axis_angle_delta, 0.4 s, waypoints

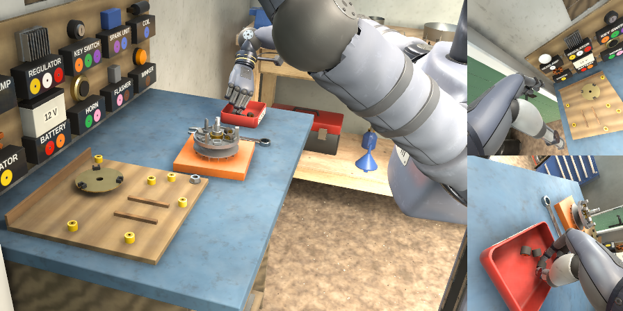R 513 -433 22, 29 9 -95, -29 96 0, 5, tips 15 32 125, 16 59 126, 7 45 66, -10 42 59, -21 40 53. L 579 119 443, 0 0 -100, -100 -9 0, 96, tips 15 12 123, 21 -106 124, 4 -106 125, -13 -107 122, -28 -104 102. Base. Camera 331 877 570, 12 -88 -46, -98 -17 6

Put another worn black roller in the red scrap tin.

right position: 0.0 0.1 2.1; rotation: 0.11 -0.46 -0.88 0.9; gripper: 1.5; thumb: 0.0 -0.7 0.0; index: -0.1 0.9 0.0; middle: 0.0 0.0 0.1; ring: 0.0 -0.1 0.3; little: 0.0 0.0 0.2
left position: 0.0 0.0 0.0
base: 0.0 0.0 0.0
